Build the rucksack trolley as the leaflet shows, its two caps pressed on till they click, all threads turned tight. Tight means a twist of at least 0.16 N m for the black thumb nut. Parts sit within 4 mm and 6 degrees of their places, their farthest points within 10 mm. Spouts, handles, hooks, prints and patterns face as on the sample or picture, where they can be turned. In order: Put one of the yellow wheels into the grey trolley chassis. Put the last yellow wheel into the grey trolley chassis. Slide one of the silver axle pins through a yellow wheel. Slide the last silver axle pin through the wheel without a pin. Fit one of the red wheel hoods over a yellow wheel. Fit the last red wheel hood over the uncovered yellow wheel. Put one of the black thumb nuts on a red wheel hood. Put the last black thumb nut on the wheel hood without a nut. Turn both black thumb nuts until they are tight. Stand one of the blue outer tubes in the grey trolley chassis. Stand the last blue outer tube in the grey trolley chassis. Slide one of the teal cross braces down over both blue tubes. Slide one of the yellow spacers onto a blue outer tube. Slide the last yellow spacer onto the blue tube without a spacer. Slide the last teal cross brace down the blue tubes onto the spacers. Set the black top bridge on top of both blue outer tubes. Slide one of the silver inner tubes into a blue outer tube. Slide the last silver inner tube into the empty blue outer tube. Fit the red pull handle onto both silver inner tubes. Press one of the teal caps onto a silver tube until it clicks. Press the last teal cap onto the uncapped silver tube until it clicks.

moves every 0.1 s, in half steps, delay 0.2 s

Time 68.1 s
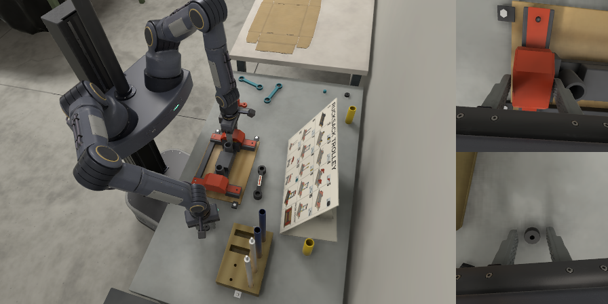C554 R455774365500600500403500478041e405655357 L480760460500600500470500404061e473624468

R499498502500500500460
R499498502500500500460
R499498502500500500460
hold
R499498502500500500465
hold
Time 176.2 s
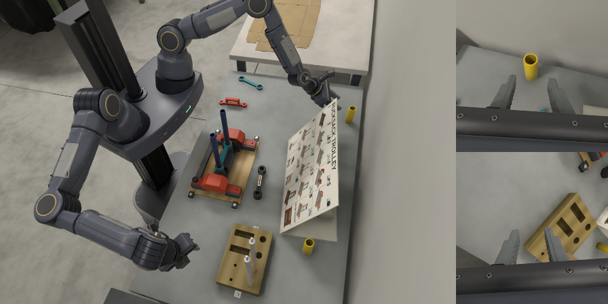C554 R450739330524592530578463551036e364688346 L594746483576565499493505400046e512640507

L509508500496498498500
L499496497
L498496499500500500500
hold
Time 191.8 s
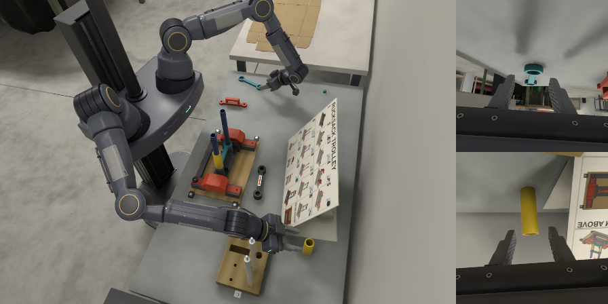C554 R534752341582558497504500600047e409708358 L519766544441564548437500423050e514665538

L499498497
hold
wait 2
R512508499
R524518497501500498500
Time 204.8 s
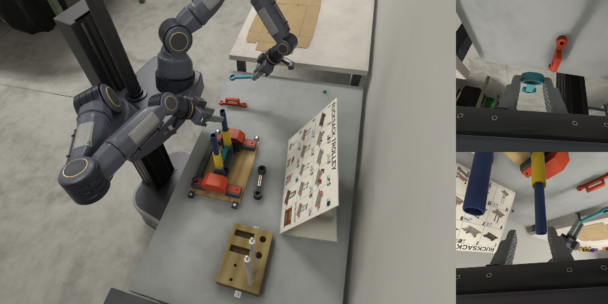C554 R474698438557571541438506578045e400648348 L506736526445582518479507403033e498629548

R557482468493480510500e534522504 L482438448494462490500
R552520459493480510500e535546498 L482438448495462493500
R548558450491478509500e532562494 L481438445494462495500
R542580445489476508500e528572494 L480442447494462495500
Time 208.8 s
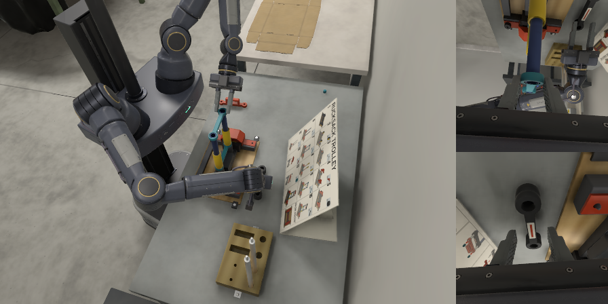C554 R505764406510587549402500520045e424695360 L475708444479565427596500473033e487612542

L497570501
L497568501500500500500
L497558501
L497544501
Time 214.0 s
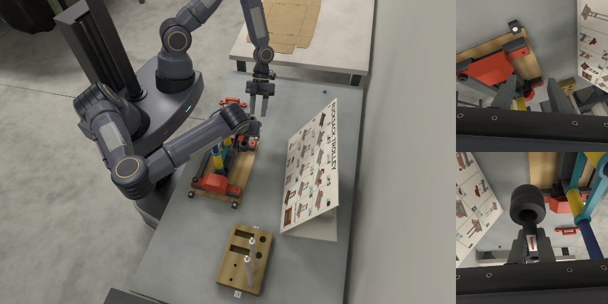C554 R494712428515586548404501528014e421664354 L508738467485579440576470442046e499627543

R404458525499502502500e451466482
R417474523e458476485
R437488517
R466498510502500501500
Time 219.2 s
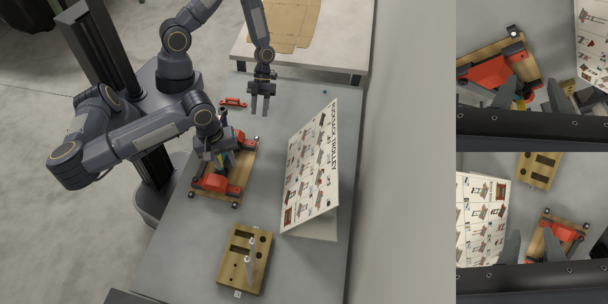C554 R482690374520598492403519487033e398642350 L509738467486579440575469442046e499627543

R521498405464480500500e504500502
R524502404464482500500e504506500
R525508398464482500500e505510498
R527514395465482502500e508512497
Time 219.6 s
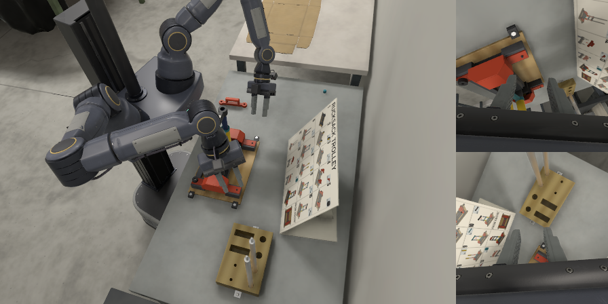C554 R487690355522593472406513469033e398640351 L509738467486579440575469442046e499627543

R526520396468484502500e511516497
R525526412472488502500e512522495
R518528433481492502500
R510518467491496500500
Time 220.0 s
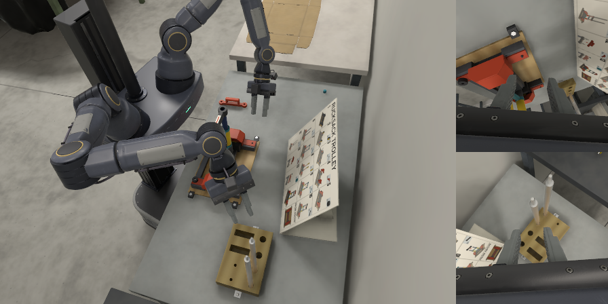C554 R493693333525585453410503456033e400643350 L509738467486579440575469442046e499627543

hold
hold
hold
hold
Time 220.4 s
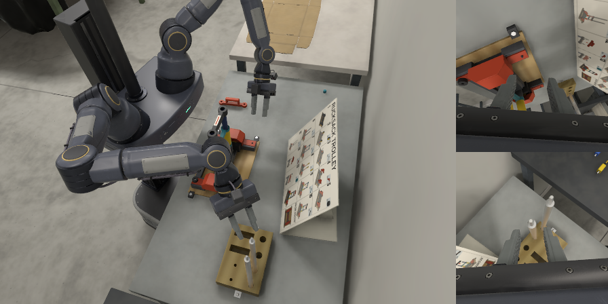C554 R495697327526582449411500454033e401645349 L509738467486579440575469442046e499627543

hold
R498500504
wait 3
R504518488
R510534476500498500500
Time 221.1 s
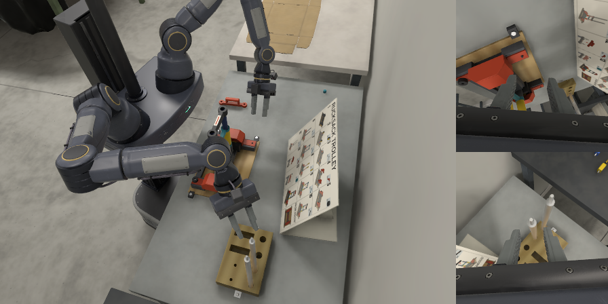C554 R495697327526582449411500454033e401645349 L509738467486579440575469442046e499627543

R512542472
R510536476
R505522487
hold
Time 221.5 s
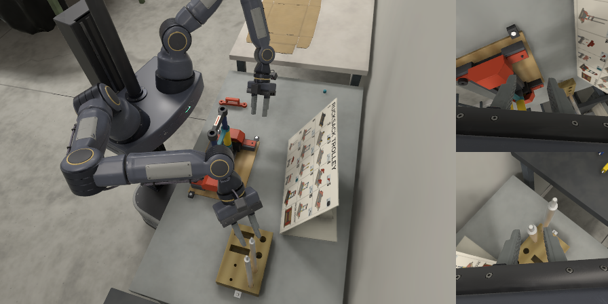C554 R497703323527582449412500453033e403650349 L509738467486579440575469442046e499627543

hold
hold
hold
R498498499500500500467
hold
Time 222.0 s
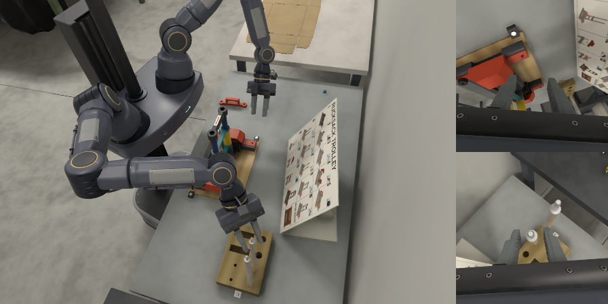C554 R498706322527582449412500453033e404651349 L509738467486579440575469442046e499627543

hold
hold
hold
hold
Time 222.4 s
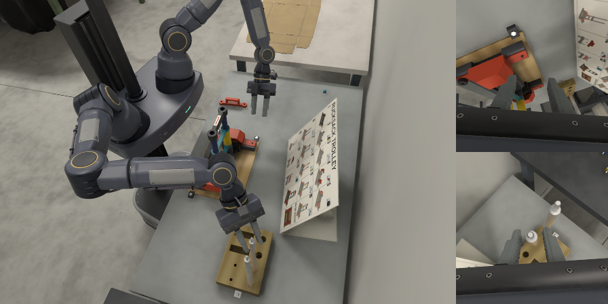C554 R498705321527582449412500453016e404651349 L509738467486579440575469442046e499627543

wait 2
R499474502
R498450504e500484504
R496434507
R491436513
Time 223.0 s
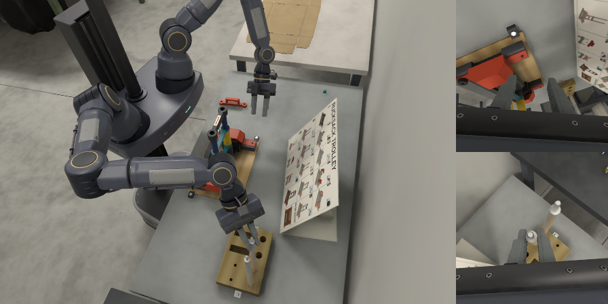C554 R498704321526582449412500453014e404650349 L509738467486579440575469442046e499627543

R478430534501496498500
R467428555501492498500
R458426569503488499500e456456507
R457426575503486499500e457458509
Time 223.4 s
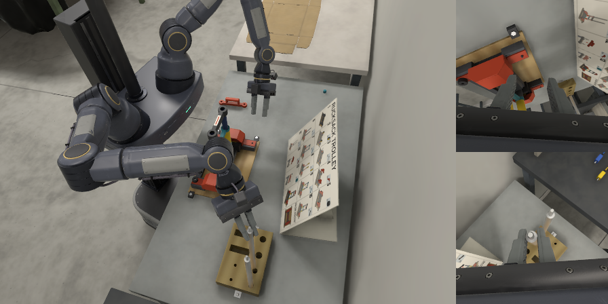C554 R496691325527582450412500452014e401643350 L509738467486579440575469442046e499627543

R458428577503486499500e456458511
R457428579501486498500
R457432579500484500500
R459430580500484500500
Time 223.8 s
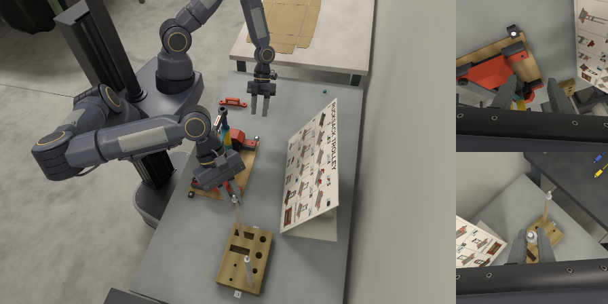C554 R488676339533583454417502444014e392634352 L509738467486579440575469442046e499627543

R460430583503484499500e468462519
R460430583503484499500e470468519
R461432581500484500500
R461430586498484499500
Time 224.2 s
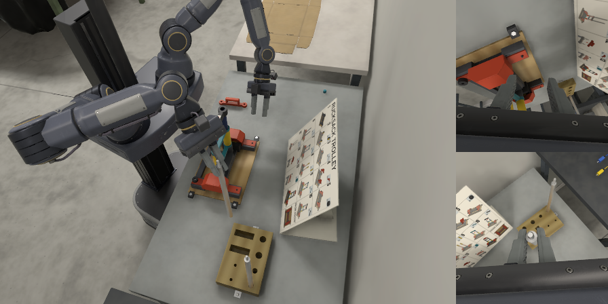C554 R479661358538583459425503434014e382623357 L509738467486579440575469442046e499627543

R464434587498484499500
R469438592500484500500
R474444595500484500500
R481448598498484499500
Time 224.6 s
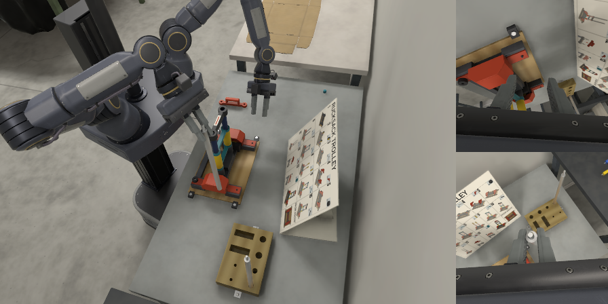C554 R471647375543582463432502426014e378616363 L509738467486579440575469442046e499627543

R487452605498486499500
R493460606497488501500e535466536
R498466609497488501500
R503472605498488499500
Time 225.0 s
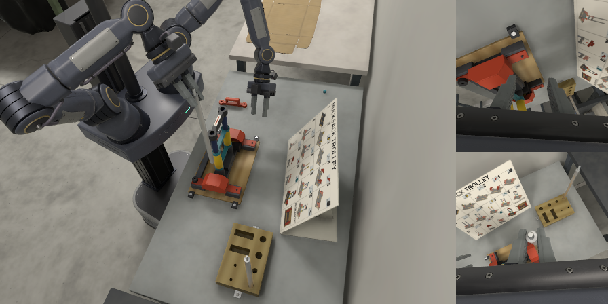C554 R468637396546582467440501420014e382608370 L509738467486579440575469442046e499627543

R501484586500492500500
R499494563500496500500
R499500533
hold
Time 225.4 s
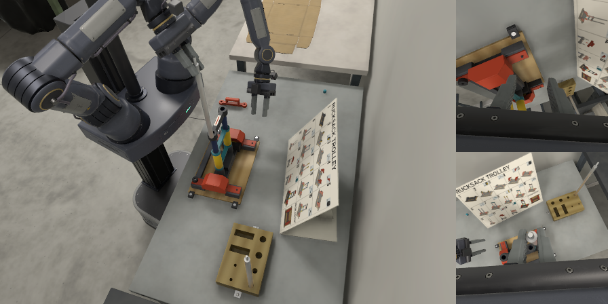C554 R469633415548582469446500416014e390603378 L509738468486579440575469442046e499627543

R496498498
hold
R497498501
hold
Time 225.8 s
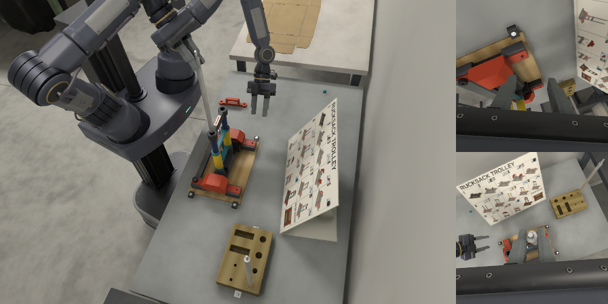C554 R469633418548582469446500416014e391602378 L509738467486579440575469442046e499627543

R496502500
R496506500501498498500
R495512502
R496518500
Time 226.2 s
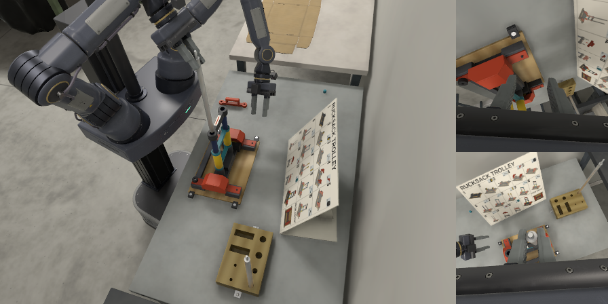C554 R469633418548582469446500416014e391602378 L509738467486579440575469442046e499627543

R496518500
hold
hold
hold
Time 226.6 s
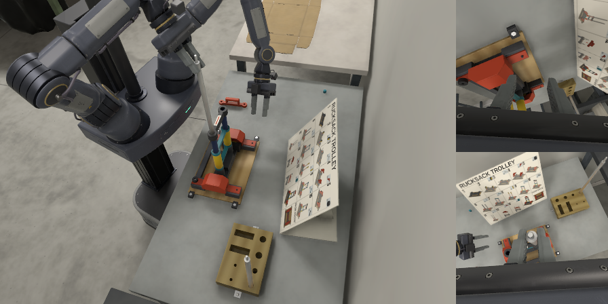C554 R469637418549582470447500415014e390603377 L509738467486579440575469442046e499627543

R497522501
R496546500
R496566500
R495572502
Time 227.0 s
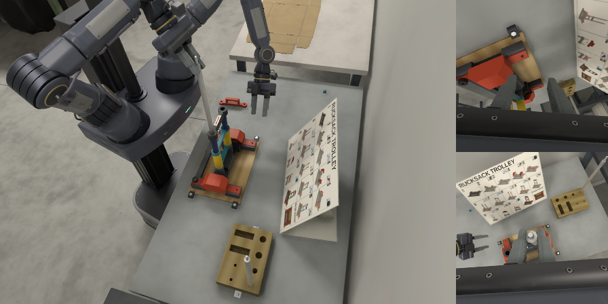C554 R469640418549582470447500415014e390604376 L509738467486579440575469442046e499627543

R497580501
R497582501e522516487
R497580501e527516487
R496580500500500500500e529516488
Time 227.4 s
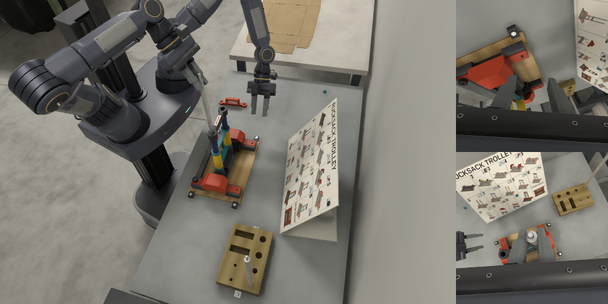C554 R468654418549582470447501415014e391606374 L509738467486579440575469442046e499627543

R496580500e531516491
R495582502e538520492
R496580503e542522492
R497580501e547526492
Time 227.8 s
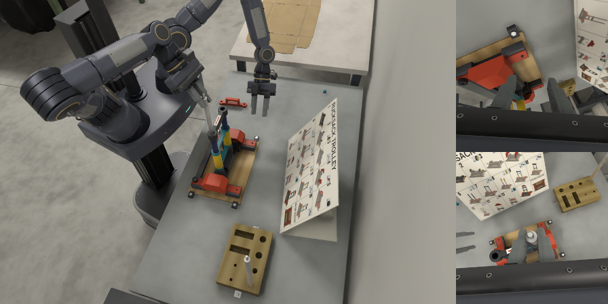C554 R468673418549582470447500415014e399610372 L509738467486579440575469442046e499627543

R497580501e549530491
R496578500e550532494
R496570500e547532495
R496552500e537530494
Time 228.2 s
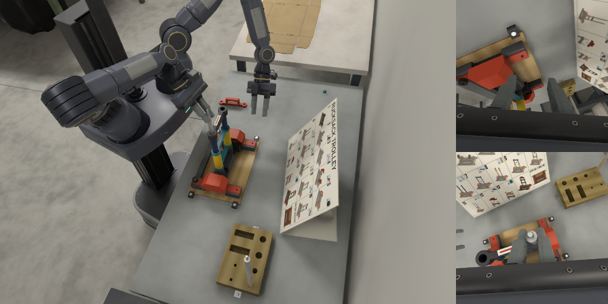C554 R468690418549582469447500415014e409616370 L509738467486579440575469442046e499627543

R497530501e523518498
R497514501
hold
hold
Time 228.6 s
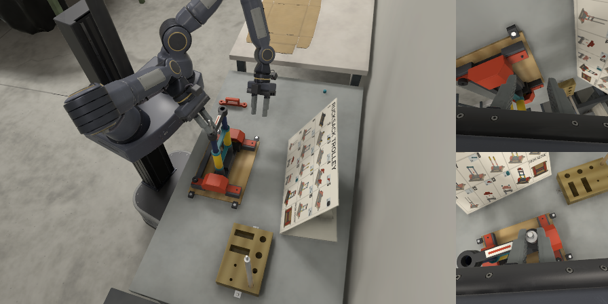C554 R468700418549582469447500415014e414619370 L509738467486579440575469442046e499627543

hold
R496504500500500500517
hold
hold
R498504499
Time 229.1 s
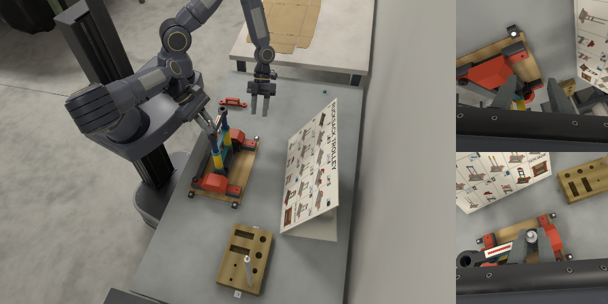C554 R468700418549581469447500415014e415619370 L509738467486579440575469442046e499627543

hold
R498498499
hold
hold
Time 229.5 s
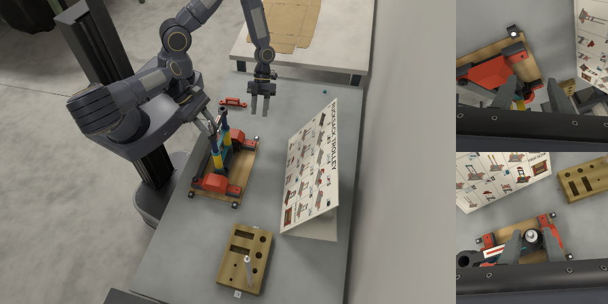C554 R468701418549582469447500415031e415620370 L509738467486579440575469442046e499627543

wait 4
R496498498
hold
hold
hold
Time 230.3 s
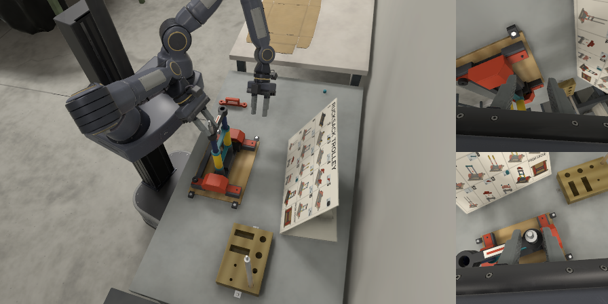C554 R468700418549582469447500415031e414619370 L509738467486579440575469442046e499627543

R485478508500500500503
R472454515
R467440512e449464508
R468438497e431468499
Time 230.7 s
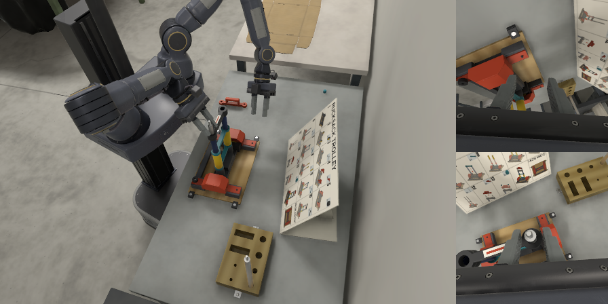C554 R467699418549582469447500415031e413618370 L509738467486579440575469442046e499627543

R470442462e398476484
R474448428501500498500e366488472
R481466401e363510464
R494480389499500497500e383532461
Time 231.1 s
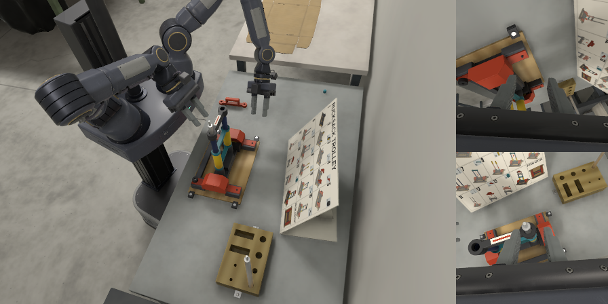C554 R461685415549582469447500415034e391611368 L509738468486579440575469442046e499627543

R508496383e411548459
R517506383499500497500e431554463
R524514387e454552467
R528518388e471550469
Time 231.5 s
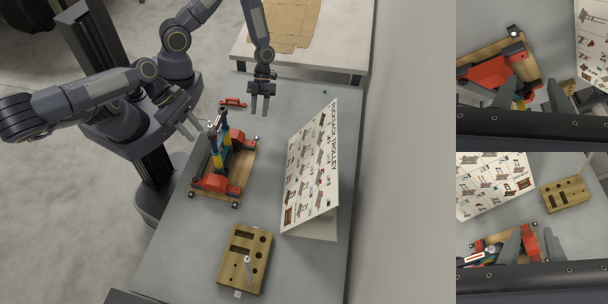C554 R461682393550581470447501415034e371619360 L509738467486579440575469442046e499627543

R532522388e483548471
R536522390e494548472
R537520393e501544476
R538518391e508544475
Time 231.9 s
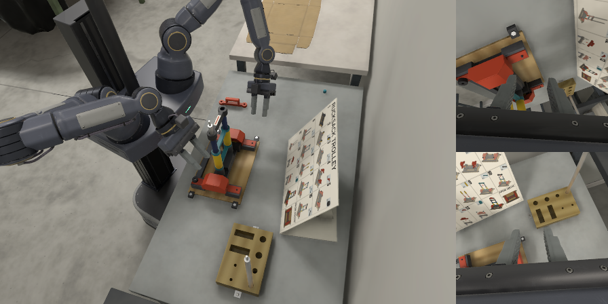C554 R466685373551581470447502415034e367627356 L509738467486579440575469442046e499627543

R538516391e516542477
R539518392e524542479
R539516397499500502500e531542480
R540516395e540544480
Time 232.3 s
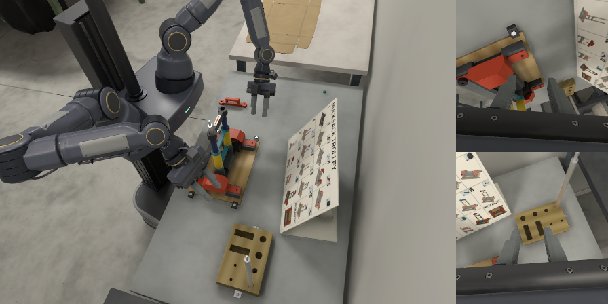C554 R475690348551581470447502415034e369638350 L509738467486579440575469442046e499627543

R542516396499502502500e548542482
R542518400499502502500
R537520414
R531520435
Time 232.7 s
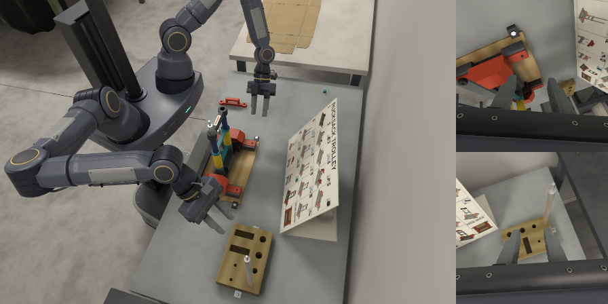C554 R484693326550581470447501415034e377647346 L509738467486579440575469442046e499627543

R517512466
hold
hold
hold
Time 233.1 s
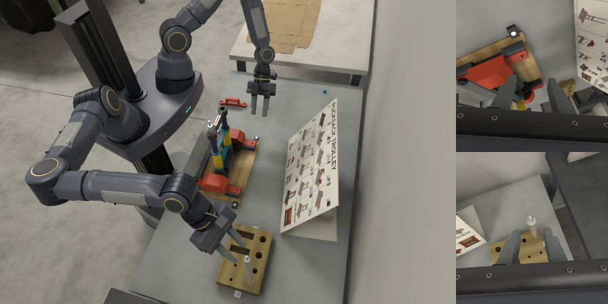C554 R489697314549582470447501415034e383651345 L509738467486579440575469442046e499627543

R499498502
hold
hold
R501496503
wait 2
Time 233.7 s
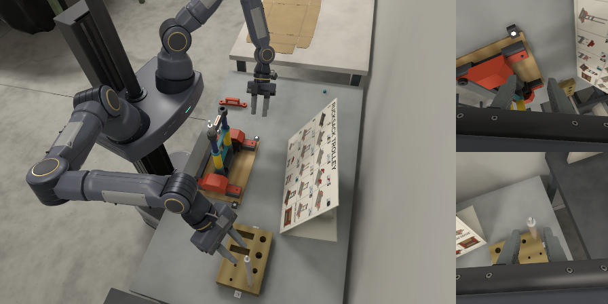C554 R489697314549581469447500415034e383651345 L509738467486579440575469442046e499627543

hold
R510518494499500502500
R521536486
R526544484
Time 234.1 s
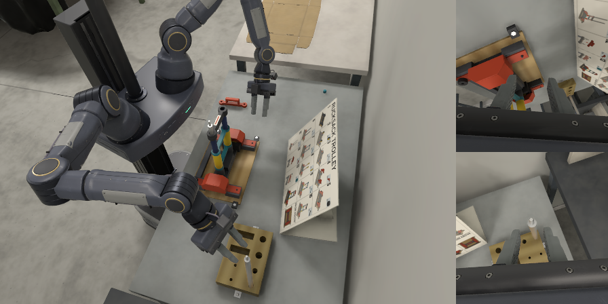C554 R489697314549582469447500415034e383651345 L509738467486579440575469442046e499627543

R521536486500500500500
R511522492
R504508497
hold
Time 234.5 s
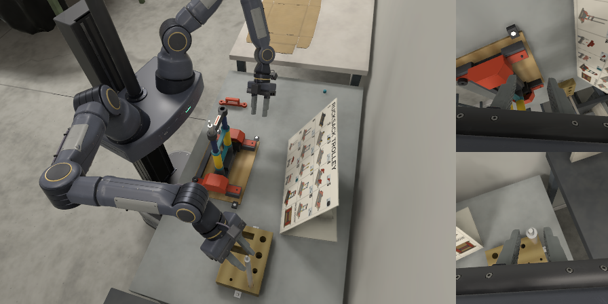C554 R494705311548582469447500415034e388655345 L509738467486579440575469442046e499627543

hold
hold
R499498502500500500466
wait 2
R497498501
hold
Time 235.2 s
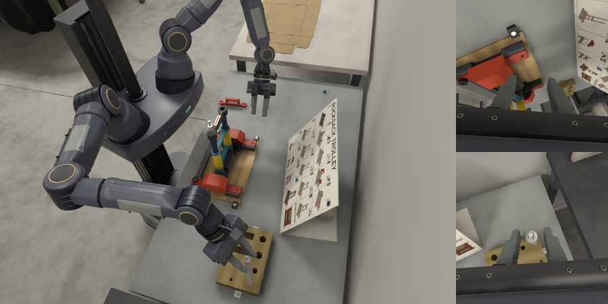C554 R495706311548582469447500415028e389656345 L509738467486579440575469442046e499627543

hold
hold
hold
R499472502 L509498518501502498500
R499446502e504482505 L523500539503506495500
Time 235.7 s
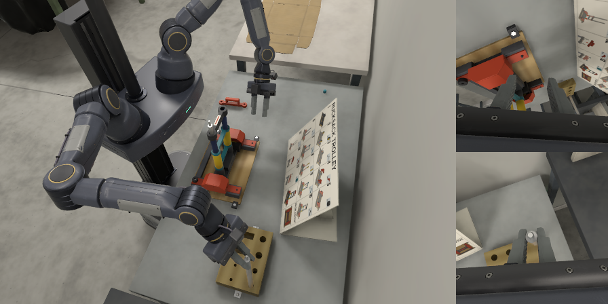C554 R495706310548582469447500415014e389656345 L509738467486579440575469442046e499627543

R498432508e504476506 L538500562505512487500e485496524
R496440521 L545500575506518483500
R496438547 L550500582508520479500
R494436573 L553502585508522479500
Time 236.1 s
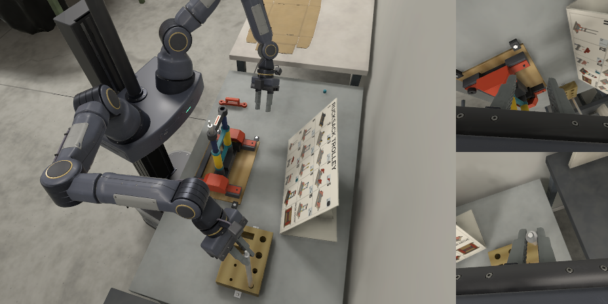C554 R495695312548582469447500415014e389651346 L515738478488582443568466436046e496626547

R494436591498500499500 L549502584507522481500
R494434600 L550500582507520481500
R493438602e495454518 L541500566505516485500
R491440601501500498500e500456518 L531500549505510491500
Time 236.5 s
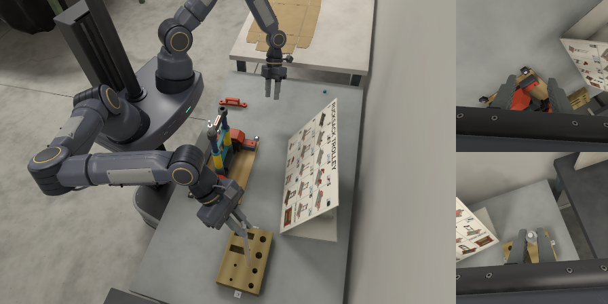C554 R494682329548582469447499415014e387640349 L526739495491586450552461424046e493625552

R491442601e503454521 L515500528
R493442602e508454524 L505498512
R493442602498500499500e514456525
R495440603
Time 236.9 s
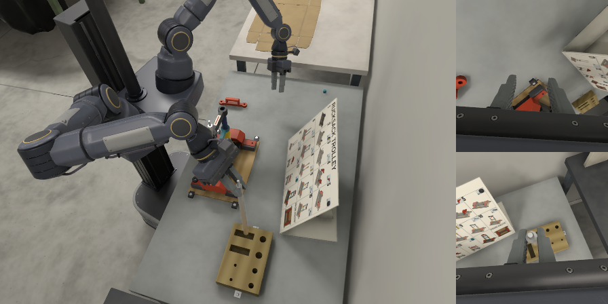C554 R492670350549581469447500415014e387631353 L530739502492587452548461421046e492626553

R495442603
R495444603
R494442605
R494442605
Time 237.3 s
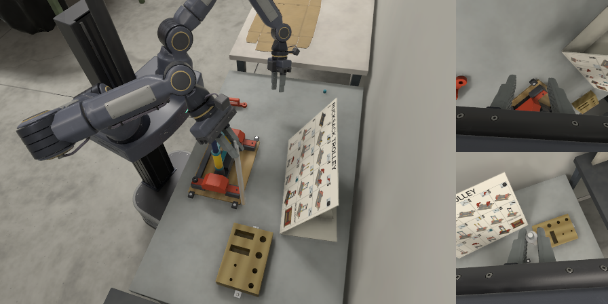C554 R491659371549581468446499416014e391621359 L531739502492587452548461421046e492626553

R493446602e538470535
R492448604
R489450605
R484452606
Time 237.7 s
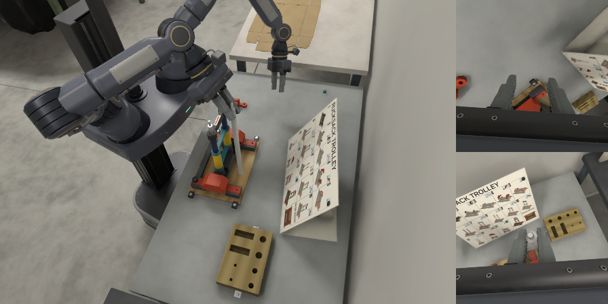C554 R491649390549581468446499416014e396615365 L531739502492587452548461421046e492626553

R479456608502500501500
R476460604
R471464606
R468468607
